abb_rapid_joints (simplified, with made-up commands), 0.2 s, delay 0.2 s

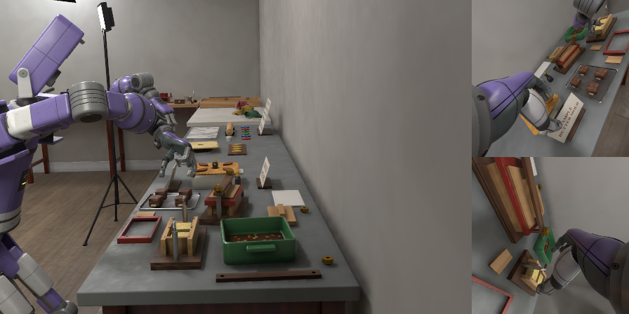R joints 135 15 -115 91 60 -102 61, 574 -148 159, -8 -74 -67, 99 -11 0, 53, tips 15 0 124, 15 93 125, 6 43 74, -10 40 66. L joints 108 77 -59 113 95 -76 6, 467 285 219, -1 -1 -100, -85 52 0, 54, tips 15 -12 125, 24 -81 125, 7 -81 125, -10 -40 66. Torso joints 433. Base. Camera 758 -1531 490, -1 98 -20, 100 0 -3
T_ROB_R: MoveAbsJ [134.7,15.3,-115.0,91.0,60.2,-102.5,60.9], v10, fine, tool0;
T_ROB_R: g_MoveTo 53.2;
T_ROB_R: Set_thumb [14.9,0.0,124.2];
T_ROB_R: Set_index [14.8,93.2,125.3];
T_ROB_R: Set_middle [6.1,43.2,74.3];
T_ROB_R: Set_ring [-9.9,40.0,65.7];
T_ROB_L: MoveAbsJ [108.4,77.1,-59.2,113.1,95.0,-75.6,5.7], v10, fine, tool0;
T_ROB_L: g_MoveTo 53.8;
T_ROB_L: Set_thumb [15.1,-12.3,124.5];
T_ROB_L: Set_index [23.6,-81.4,125.1];
T_ROB_L: Set_middle [6.6,-80.8,125.2];
T_ROB_L: Set_ring [-9.9,-40.5,65.6];
Set_torso [433.4];
Set_base [0.0,0.0,0.0];

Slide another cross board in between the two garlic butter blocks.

T_ROB_R: MoveAbsJ [125.3,13.3,-119.8,89.1,54.3,-98.7,68.1], v300, fine, tool0;
T_ROB_R: g_MoveTo 53.6;
T_ROB_R: Set_thumb [15.0,-0.5,124.3];
T_ROB_R: Set_index [15.3,92.9,125.7];
T_ROB_R: Set_middle [6.1,43.2,74.4];
T_ROB_R: Set_ring [-9.9,40.4,65.2];
T_ROB_L: MoveAbsJ [108.3,77.1,-59.3,113.1,95.0,-75.5,5.7], v10, fine, tool0;
T_ROB_L: g_MoveTo 54.4;
T_ROB_L: Set_thumb [14.9,-11.7,124.7];
T_ROB_L: Set_middle [6.5,-80.6,125.2];
T_ROB_L: Set_ring [-9.9,-40.4,65.7];
Set_base [-0.1,0.1,0.0];
